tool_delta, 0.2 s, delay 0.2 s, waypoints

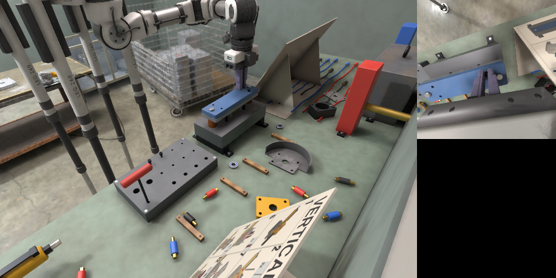R 91 349 725, 1 100 -1, 73 0 68, 8. Base. Camera 1343, -3 62 78, 100 5 0

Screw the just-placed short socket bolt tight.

R500500500500501499507 B501500500
